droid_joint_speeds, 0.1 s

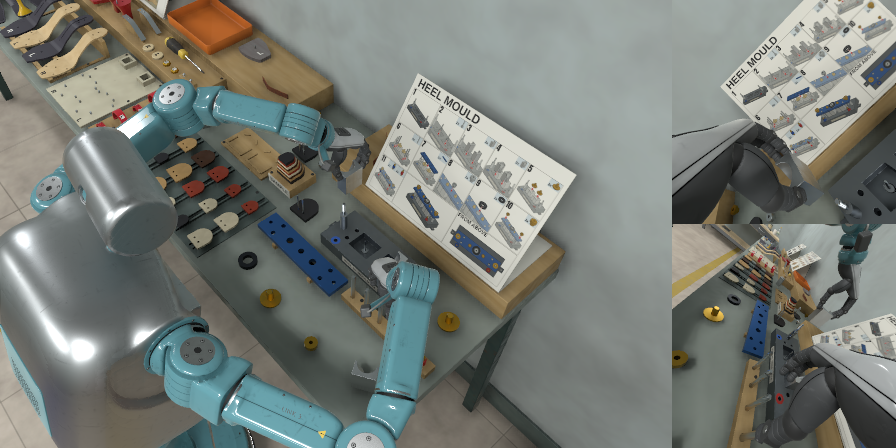R joints 88 71 -59 109 105 -73 -26, 502 -286 130, 1 -1 -100, 47 88 -1, 72, tips 15 3 125, 24 90 125, 6 90 125. L joints 119 6 -87 74 65 -82 68, 647 -22 201, 7 0 -100, -100 3 -7, 44, tips 15 -17 124, 24 -76 125, 6 -76 125. Torso joints 172. Base. Camera 2 -719 1176, 41 48 -78, 75 -66 -1

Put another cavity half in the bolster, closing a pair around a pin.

[-0.04, 0.16, 0.00, -0.17, 0.66, -0.57, -1.38, 0.25, 0.000, 0.000, 0.000, 0.000, 0.000, 0.000, 0.000, 0.000, 0.000, -0.10, -0.60, -0.05, -0.30, -0.19, -0.06, 0.34, 0.69, -0.009, -0.001, -0.008, 0.000, 0.000, 0.000, 0.000, 0.000, 0.000, 0.005, 0.000, 0.000, 0.00]
